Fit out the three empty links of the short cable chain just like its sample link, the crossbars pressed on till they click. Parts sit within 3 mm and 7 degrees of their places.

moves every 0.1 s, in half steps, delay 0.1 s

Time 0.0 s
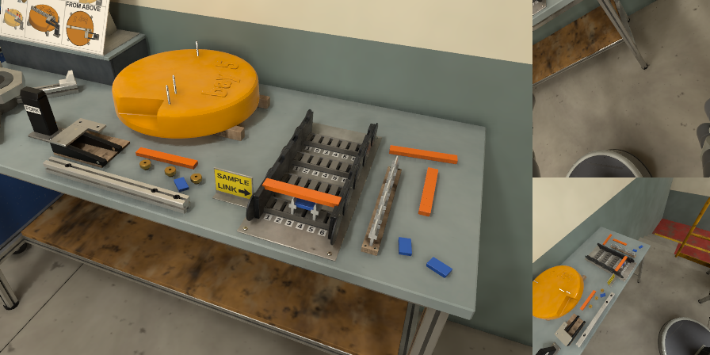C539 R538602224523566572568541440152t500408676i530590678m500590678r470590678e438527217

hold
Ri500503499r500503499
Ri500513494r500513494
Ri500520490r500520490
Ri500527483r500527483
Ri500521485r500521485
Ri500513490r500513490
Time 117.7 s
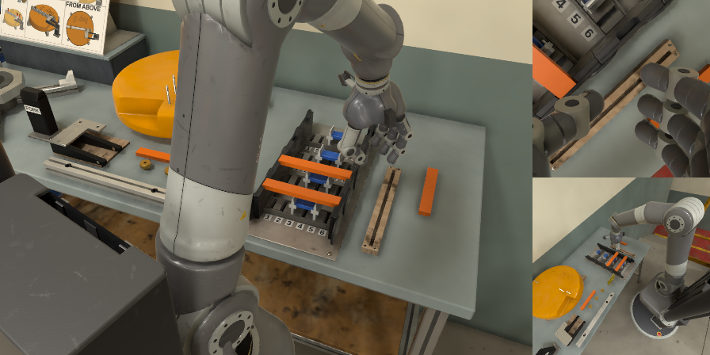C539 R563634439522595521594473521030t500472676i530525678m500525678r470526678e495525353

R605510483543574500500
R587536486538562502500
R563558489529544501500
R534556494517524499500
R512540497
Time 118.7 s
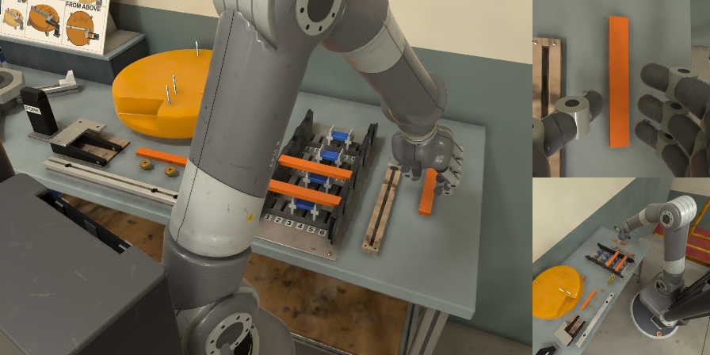C539 R587647435538586535588479457030t500472676i530525678m500526678r470526678e503528357

R504500505494500507500
R508500510486500514500
R515508515478500524500e550522531
R519516520472500531500
R524522521467500535500
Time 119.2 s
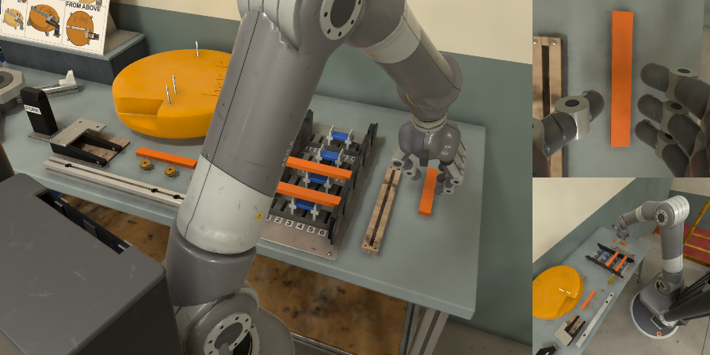C539 R589648438523595521591487460030t500472676i530525678m500526678r470526678e513532364

R522536521469500534500
R520552518472500531500
R513546512481500521500
R507526506t500502500i500498500m500498500r500498500
R500508500498500501500t500504500i500495500m500495500r500495500
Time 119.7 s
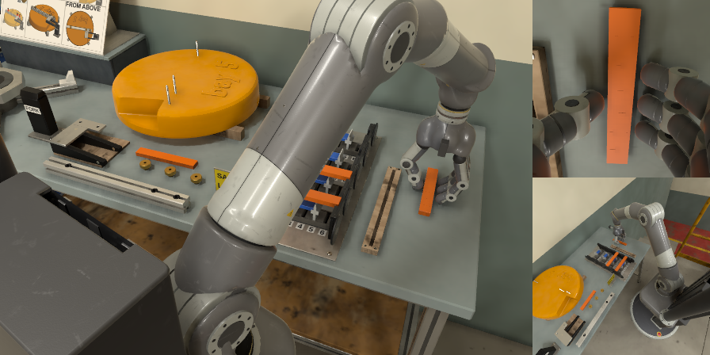C539 R593658442500600500592500461029t500472675i530525678m500525678r470525678e529547379

R499506498
Rt500504500i500495500m500495500r500495500
Rt500504500i500495500m500495500r500495500
Rt500499500i500495500m500495500r500495500
Rt500501500i500499500m500499500r500499500
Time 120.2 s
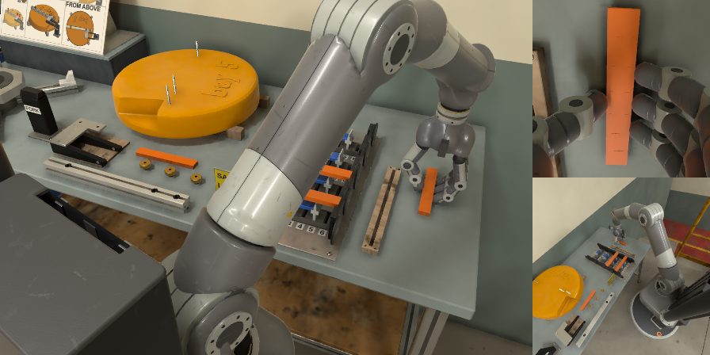C539 R593658442500600500592500461021t500475676i530519678m500519678r470520678e529548379

Rt500507498i500498499m500498499r500498499
Rt500513496i500496498m500496498r500496498
Rt500515495i500494498m500494498r500494498
R499498498t500515495i500493498m500493498r500493498
R499484498t500514495
R497448499507496495500
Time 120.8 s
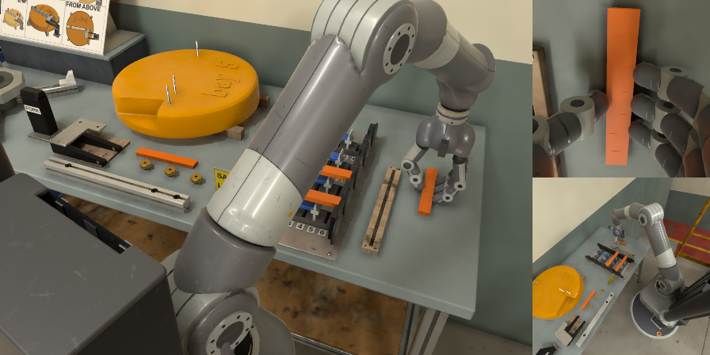C539 R593658441500600500592500461019t500477675i530519678m500519678r470519678e529547379

R492414501515492489500
R468408507522478480500e438436435
R445422518527460472500e422432422
R423444528525446466500e414440427
R402470536518430460500
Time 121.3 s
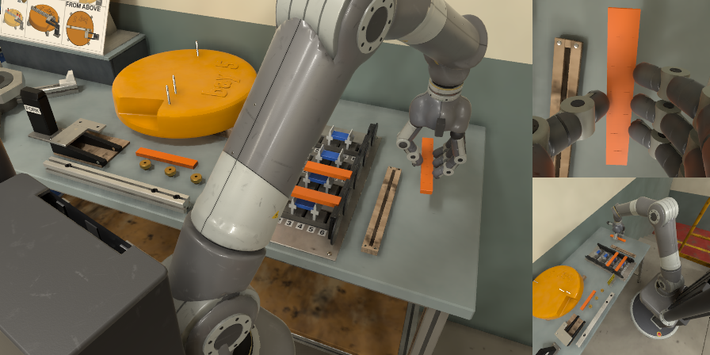C539 R585638445515597520598488482018t500477675i530519678m500519678r470519678e511531362

R388490544506420461500
R385498547493418466500
R388500548477416477500
R390500548464416487500
R397498549456420499500
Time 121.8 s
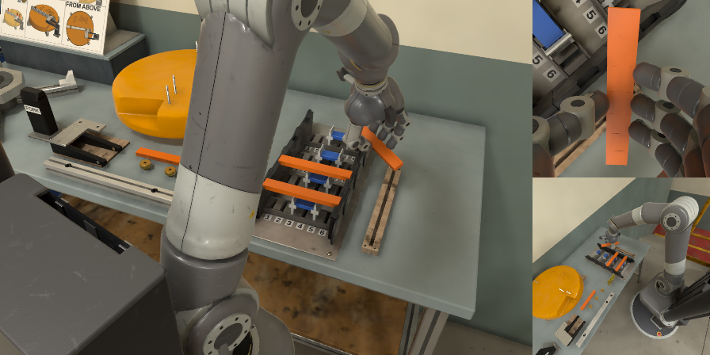C539 R555635457522593531575464555018t500477675i530519678m500519678r470519678e499527359

R411500545451430513500
R436506535456448520500
R467516520469472519500
R488518507480490515500
hold
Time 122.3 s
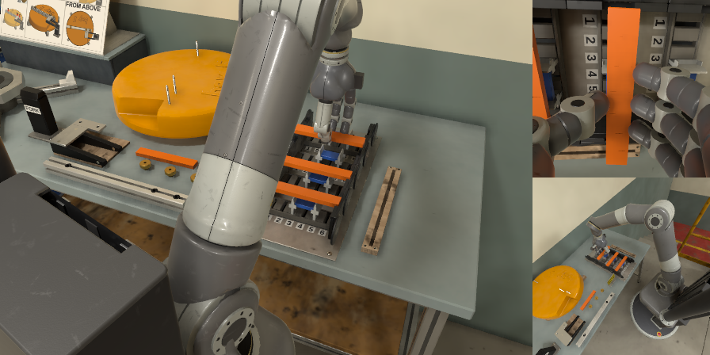C539 R536637465502600502539497592018t500477675i530519678m500519678r470519678e510536375

R500504500
hold
R500500500
R501502502501500502500t500519493i500490496m500490496r500490496
R501506502502500506500t500522491i500488495m500488495r500488495
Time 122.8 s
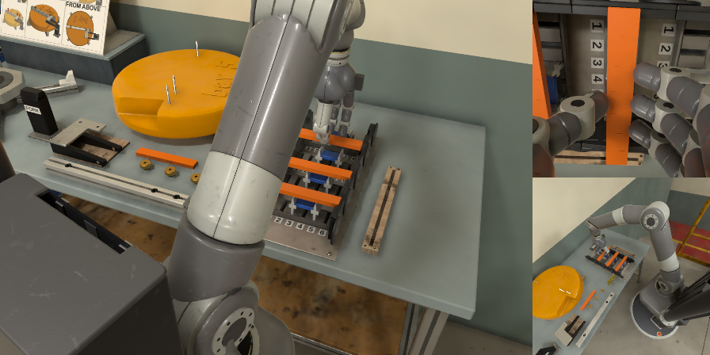C539 R536638465500600500539500592018t500477675i530519678m500519678r470519678e511536376

R500510500503502507500i500487495m500487495r500487495
R502512499t500522491i500488496m500488496r500488496
R500510500501500502500
R500510500
R502508499
